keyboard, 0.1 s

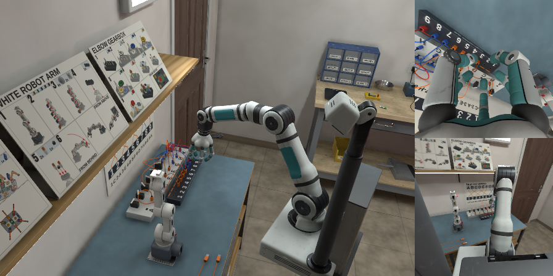R 12 1056 1499, -8 100 3, -54 -2 -84, 49, tips 0 -32 147, 30 -10 147, 19 26 147, -19 26 147, -30 -10 146. Base. Camera 1289, 3 53 85, 100 -5 0

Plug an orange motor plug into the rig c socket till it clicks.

> a1 f4 s19 i1 q3 l2 x7 thumb 0 3 -1 index -5 2 -2 middle -3 -5 -2 ring 2 -3 -2 little 3 1 -1
